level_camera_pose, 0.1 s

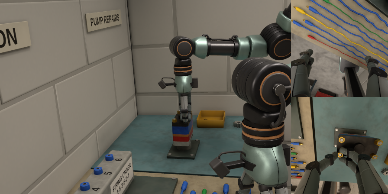R 104 381 1110, 0 100 0, 14 0 99, 1, tips 0 -11 145, 12 8 147, -12 6 147. L 158 359 486, 0 100 0, -18 0 98, 126, tips 0 75 145, 12 -74 147, -12 -74 147. Base. Camera 521, -2 26 97, 100 8 0
R526595528500600500514500599001t500500500i500500500m500500500 L540590371500600500482500598126t500500500i500500500m500500500 B500500500

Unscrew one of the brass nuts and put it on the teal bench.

R526595528500600500464500593000t500510496i500493496m500494497
